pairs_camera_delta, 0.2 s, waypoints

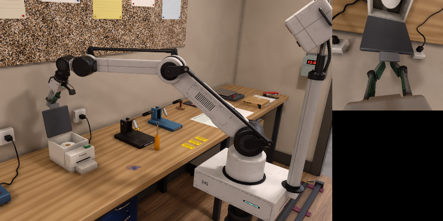R -590 -34 1480, -48 76 44, -34 30 -89, 15. Base. Camera 751, 4 -94 -33

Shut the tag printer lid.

position x=+39 y=+19 z=-27 rotation rx=+0.8 ry=-0.7 rz=+2.0 | base forward=+0 left=+0 turn_left=+0.0
